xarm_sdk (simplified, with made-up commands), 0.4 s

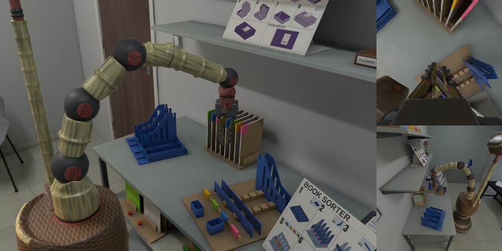R 674 5 228, 0 0 -100, 81 -59 0, 15. Base. Camera -27 -1064 917, 40 81 -44, 90 -44 -1
arm.set_servo_cartesian([673.8, 5.5, 228.1, 179.9, -0.2, 54.0])
arm.set_gripper_position(97)
base.move(0.0, 0.0, 0.0)

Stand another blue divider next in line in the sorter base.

arm.set_servo_cartesian([718.0, -86.6, 226.9, 179.3, 0.0, 68.2])
base.move(0.0, -0.2, 0.0)
